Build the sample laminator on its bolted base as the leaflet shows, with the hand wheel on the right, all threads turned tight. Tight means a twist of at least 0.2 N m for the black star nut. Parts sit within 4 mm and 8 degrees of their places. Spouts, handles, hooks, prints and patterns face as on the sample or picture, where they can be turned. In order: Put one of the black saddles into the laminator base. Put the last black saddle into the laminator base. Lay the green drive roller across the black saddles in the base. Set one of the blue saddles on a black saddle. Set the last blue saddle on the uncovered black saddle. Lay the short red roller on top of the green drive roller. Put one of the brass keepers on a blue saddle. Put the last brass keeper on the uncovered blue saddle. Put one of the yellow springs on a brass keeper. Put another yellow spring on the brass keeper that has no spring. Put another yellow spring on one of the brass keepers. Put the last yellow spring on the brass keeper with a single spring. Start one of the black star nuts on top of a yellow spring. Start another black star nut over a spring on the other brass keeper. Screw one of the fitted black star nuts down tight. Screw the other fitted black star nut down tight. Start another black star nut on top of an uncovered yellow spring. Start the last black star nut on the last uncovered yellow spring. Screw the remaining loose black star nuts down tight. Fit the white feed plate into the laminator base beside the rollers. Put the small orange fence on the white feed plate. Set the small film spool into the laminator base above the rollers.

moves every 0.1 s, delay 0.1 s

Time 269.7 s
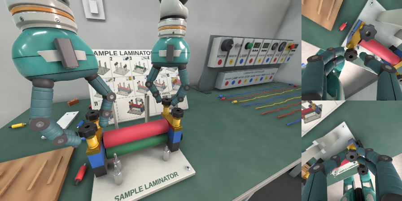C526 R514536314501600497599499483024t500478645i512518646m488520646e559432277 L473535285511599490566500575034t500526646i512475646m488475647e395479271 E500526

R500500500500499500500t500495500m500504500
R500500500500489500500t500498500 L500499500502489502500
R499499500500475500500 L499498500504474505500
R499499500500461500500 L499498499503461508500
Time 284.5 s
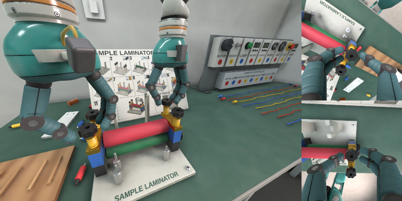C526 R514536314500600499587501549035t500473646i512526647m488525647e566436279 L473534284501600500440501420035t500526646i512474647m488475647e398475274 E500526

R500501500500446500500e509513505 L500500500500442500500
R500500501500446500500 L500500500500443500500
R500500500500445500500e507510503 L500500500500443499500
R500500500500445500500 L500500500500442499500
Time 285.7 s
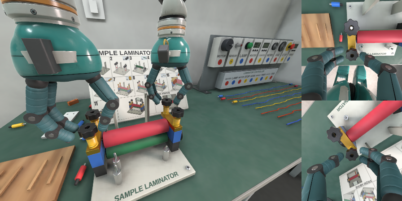C526 R514536314502600499401502517035t500473646i512526647m488525647e575450283 L473534284499600502593501536034t500526646i512474647m488475647e399477275 E500526

R500500500499446500500e503506501 L501500500500442500500
R500501500500446500500 L501501500500443500500
R500500500500445501500e504506500 L500500500500443500500
R500500500500445501500 L499499500500442500500
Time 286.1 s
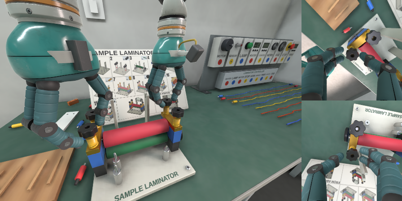C526 R515536314502600500420502440035t500473646i512526647m488525647e576453283 L473534284498600500533500594034t500526646i512474647m488475647e400477275 E500526

R500499500500445500500 L500500500500442500500
R500501499500445500500e503506501 L500501500500443500500
R500500500500446500500 L500500501500449500500
R500500500500447500500 L500500500500458500500t500496500i500505500m500505500
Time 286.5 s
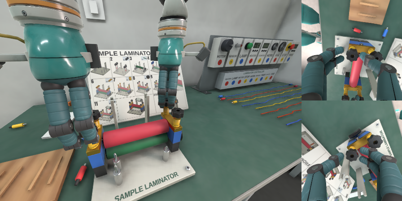C526 R514536314501600500491500400035t500473646i512526647m488525647e578456283 L473534284498600499450500587034t500526646i512474647m488475647e400479275 E500526

R500500500500452500500e502504501 L500500500500475500500t500495500i500506500m500506500e499498500
R500500500500460500500t500505500i500496500m500496500 L500500500500490500500t500495500m500506500
R500500500500475500500t500506500i500495500m500495500 Lt500498500i500506500m500506500
Ri500495500m500495500 Lt500501500i500506500m500506500
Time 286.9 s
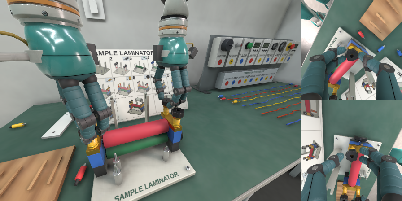C526 R514536314501600500557500418034t500474646i512525647m488524647e579458283 L473534284499600499419500559026t500523646i512479647m488480647e399478275 E500526

R500500500500498500500t500506500i500495500m500495500 Lt500501500i500506500m500501500
R500500500t500500499i500495500m500495500 Li500506499
Ri500495500m500495500 Lt500493498i500503498m500505498
Rt500500499i500495500m500500499 Lt500485495i500508496m500511496
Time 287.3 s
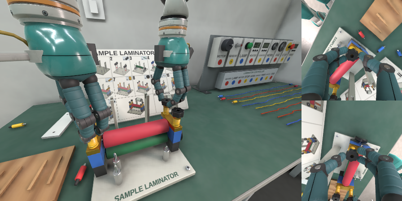C526 R514536314501600500565500424024t500478646i512519647m488519647e579458284 L473534284499600499419500559024t500524646i512484647m488482647e400478275 E500526

R500500500500503500500i500499500m500498500 L500500500500503500500t500484495i500509497m500512496
R500500500500515500500t500509497i500495498m500493497 L500500500500516500500t500484494i500511496m500513495
R500500500500529500500t500516495i500491496m500487496e498495499 L500499500500531500500
R500500500500542500500t500516494i500489495m500487495 L500499500500544500500
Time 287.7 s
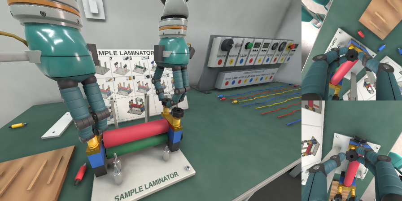C526 R515536314501600500557500418023t500478645i512517647m488519647e579458284 L473534284499600499426500567020t500521645i512484646m488483647e400478275 E500526

R500499500500551500500i500490497 L500500500501553500500
R500500500500554500500i500490497e496493500 L500500499501557500500t500484494i500511496m500514495
R499500500500554499500t500516494i500489496m500486495 L500499499500558500500t500482493i500513495m500515495
R499499500500555499500t500518493i500487495m500484494 L501499500500558500500t500480492i500514495m500516494
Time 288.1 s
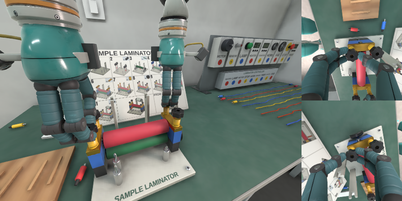C526 R515536314501600500490500401020t500480645i512516646m488518646e578456283 L473534284498600501491499600020t500521645i512485646m488483647e400478275 E500526

R500499500501555500500t500520492i500485494m500483494e496493499 L501500500500557500500t500479491i500514494m500517493
R500500501501555500500 L501499499500557500500
R499500501500555500500e495492499 L501499499500558500500t500479491i500515494
R499499501500554500500m500482493 L501500499500558500500
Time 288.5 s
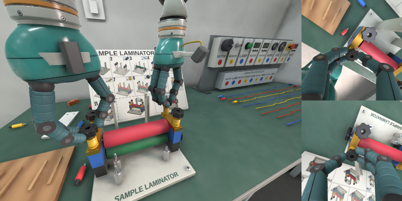C526 R515536314502600499420501439019t500480645i512516646m488518646e577454283 L473535285498600502569500572020t500521645i512485646m488484647e399477275 E500526

R499499501500554499500 L500499499500558500500
R500500501500555499500e495492499 L500499499500558500500
R500500501501555500500 L500499498500558500500
R500500502501555500500 L500499498500558500500e498495499
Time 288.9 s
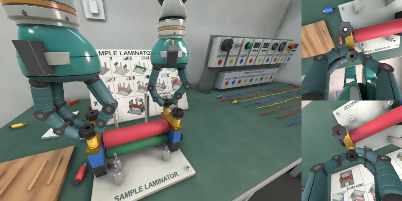C526 R514536314502600498401502517019t500480645i512516646m488517646e575450283 L473534285499600502600501494019t500521645i512485646m488484646e399477274 E500526

R501500502500555500500e495491498 L500499499500558500500
R501499502500555499500 L500500499500558500500
R501500501500555499500 L500500499500558500500
R501500501500555499500e494489497 L499499499500558501500
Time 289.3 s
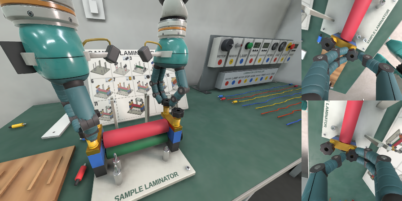C526 R514536314501600498445502583019t500480645i512516646m488517646e573446282 L473535285501600502560501420019t500521645i512485646m488484647e398476274 E500526

R501500501500554500500 L499499499500557501500
R502500501500554500500e493488496 L499499499500557500500
R502500500500555499500 L499499499500558500500
R501500500500555499500 L499499499500558501500
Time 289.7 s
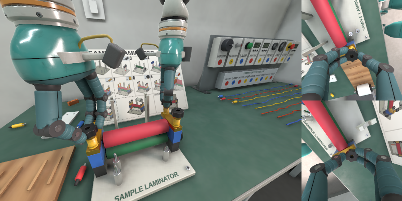C526 R514536314499600498523502597019t500480645i512515646m488517646e570442280 L473535284502600501479501402019t500521645i512485646m488484647e398476274 E500526

R501500500500555499500e491487496 L499500500500556501500
R502500500500555500500 L499499500500551501500
R501500499500554499500e488487495 L499499500500542500500t500484494i500511495m500513495
R501500499500548499500m500484494 L500499500500526500500t500495499i500504499m500505499
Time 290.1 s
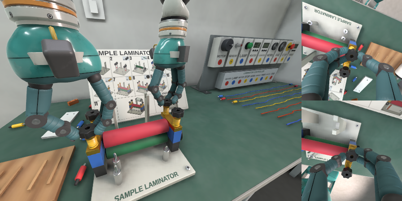C526 R514536314499600499587501549019t500480645i512515646m488517646e566437279 L473534284501600500414501449019t500520645i512485646m488483647e398475274 E500526

R501500499500540500500t500516494i500490496m500488496e488489495 L499499500500510500500t500501500i500499500m500499500
R501500499500524500500t500505498i500496499m500496499 Lt500502500i500498500m500498500
R501500499500509500500t500499500i500501500m500501500 L500500500t500503500i500497500m500497500
R500500499500502500500t500498500i500502500m500502500 Lt500504500i500497500m500497500
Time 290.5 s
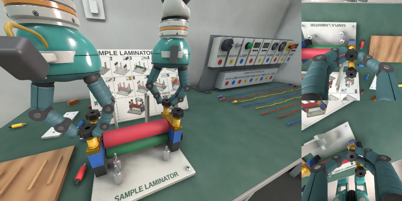C526 R514536314499600500600501494020t500479645i512515646m488517646e562432277 L473534284501600499404501471024t500522645i512482647m488481647e398475274 E500526

Rt500497500i500504500m500503500 Lt500505500i500492500m500493500
Rt500497500i500504500m500504500 Lt500502500
R500500500t500495500i500509500m500506500 Li500495500m500496500
Rt500497500
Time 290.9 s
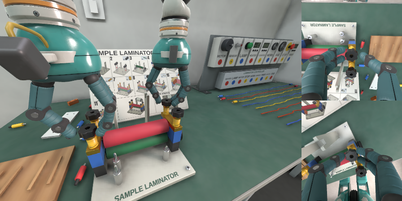C526 R514536314499600500600501492027t500476645i512519646m488520647e561432277 L473534284501600499404500471034t500527645i512476647m488476647e398475274 E500526

R500500501500491500500t500499500i500505500 L500500500500491500500
R500500500500476500500 L500500500500475500500
R500500500500462500500 L500500500500460500500
R500499500499452500500e511511505 L500499500500449500500e500497499
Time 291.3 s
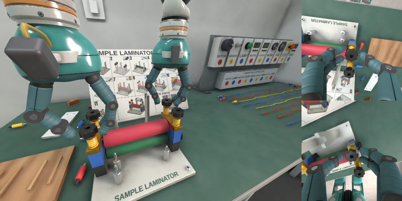C526 R514536314499600500600501509035t500473645i512525646m488525647e563434278 L473534284501600500411501455035t500526645i512475647m488474647e398476274 E500526

R501500500499447500500 L500500499500444500500
R500500500500445500500 L500500499500443500500
R500501500500445500500e509512504 L500500500499442500500
R500499501500445500500 L500499501500442500500
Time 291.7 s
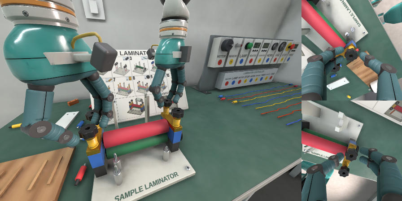C526 R515536314500600498566501575035t500473645i512525646m488525647e568440280 L473535284501600501470501404035t500526645i512475647m488474647e398476274 E500526

R500499501500449500500e506509503 L500500500500442500500
R500500500500455500500t500501500m500499500 L500501499500442500500e500499501
R500500500500469500500t500505500i500496500m500495500 L500500500500442500500
R500500500500486500500 L500499500501442500500
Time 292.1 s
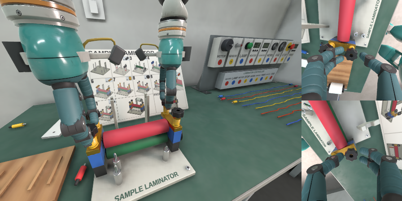C526 R515536314501600498496502600035t500473645i512525646m488525647e571444281 L473535284500600501554501416035t500526645i512475647m488474647e399476274 E500526

R500501500499496500500t500505500m500495500 L501500500500442500500
Rt500501500i500496500m500495500 L500500500500442500500
Rt500499500i500496501m500495500 L500500500500442500500
Rt500499500m500495500 L500500500500442500500e501499501
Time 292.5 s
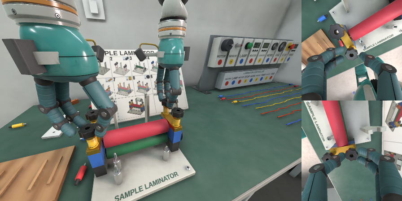C526 R515536314501600498483503598026t500477646i512521646m488519647e571445282 L473534284499600502599501487035t500526645i512475647m488474647e399477275 E500526

Ri500496500m500495500 L500500500500442500500
Ri500494500m500499500 L500500500500442500500
Ri500494500 L501500500500442500500
R500500499t500508498i500495498m500494498 L500500501500441500500
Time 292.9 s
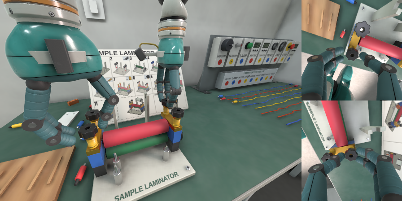C526 R515536314501600498483502599024t500476646i512518647m488516647e571445281 L473534284498600501574501567035t500526645i512475647m488474647e400477275 E500526

Rt500520493i500487494m500485494 L500500500500442500500e500499500
Rt500524490i500483492m500481492 L500500500500442500500
L500499500500442500500
Ri500482493m500482493 L500500500500442500500
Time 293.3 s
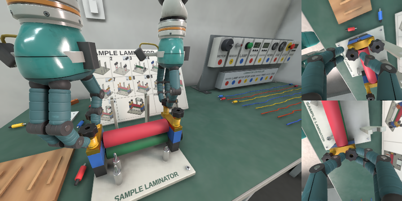C526 R515536314501600498483503599020t500479645i512516647m488515646e571445281 L473534284498600500497500600035t500526645i512475647m488474647e400477275 E500526

L500500500500446500500
L500500500500453500500t500499500i500501500m500502500
Rt500522490i500481492m500481492 L500500500500467500500t500495500i500506500m500506500
L500500500500485500500
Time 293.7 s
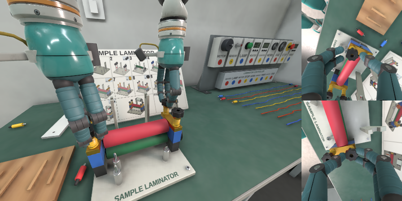C526 R515536314501600498483502599019t500479645i512516647m488514646e571445281 L473534284499600499426500568035t500526645i512475647m488474647e400478275 E500526

Rt500523490 L500500500500496500500t500495500i500506500m500506499
Rt500524489i500480491m500480491 Lt500501500i500506500m500506500
L500500499500500500500t500501500i500506500m500506500
Rt500525489i500479491m500479491 Li500506500m500505500
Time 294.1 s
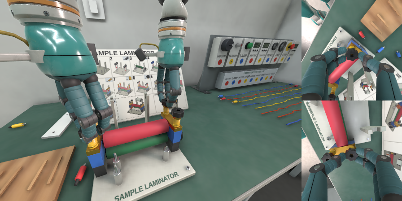C526 R515536314501600498483502599019t500479645i512516646m488514646e571445281 L473534284499600499418500557025t500523646i512481647m488481647e399479275 E500526

Li500503500m500501500
Rt500526488i500478490m500478490 Lt500486495i500509496m500510496
Rt500527487 Lt500474489i500517492m500518492
R499499499i500477490 Lt500472487i500520490m500521490
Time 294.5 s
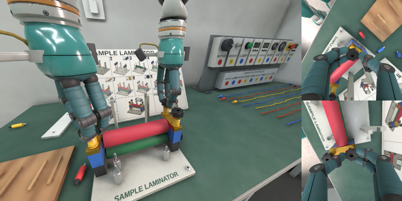C526 R515536314501600498483502599019t500479645i512516646m488514646e571445281 L473534284499600499418500557021t500523645i512485647m488484647e399479275 E500526

Lt500478491i500516493m500517493
Rt500529486i500476489m500476489
Rt500529485m500476488
hold
R499499499500504500500 L500500500500504500500
R499499499500517500500 L500500500500517500500
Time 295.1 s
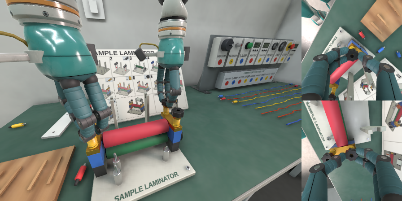C526 R515536314501600498483502599019t500479645i512516646m488514646e571444281 L473534284499600499418500557019t500521645i512486646m488485646e399479275 E500526

R499499499500531500500e496492498 L500500500500532500500
R499499500500542501500 L500500500500546500500e501495501
R499499500500546501500 L500500500501554500500t500477490i500517493m500519492
R499499500500544500500 L500500500501557500500t500474489i500519492m500521491
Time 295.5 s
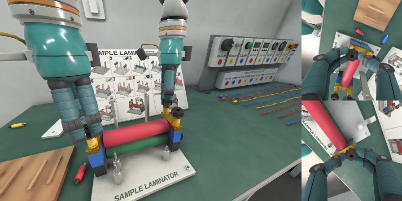C526 R515536314501600498524502597019t500479645i512516646m488514646e570442281 L473534284499600499450500586019t500521645i512485646m488485646e400478275 E500526

R499499500500537500500 L500500500500558500500t500471486i500521490m500523489
R499499500500521500500 L501500500500558500500t500470485i500522489m500524488
Re498495498 L501500500500558500500
L501499499501558500500m500524489
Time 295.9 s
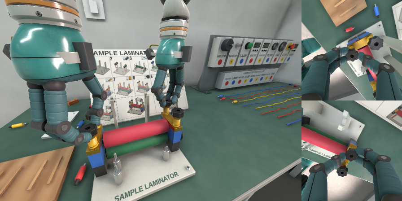C526 R515536314500600498568501573019t500479645i512516646m488515646e569439280 L473534284498600500533500595019t500521645i512486646m488485646e400477275 E500526

L501499499501558500500
L501500499500558500500
L501499499500559500500
R500499500 L501499499500559500500
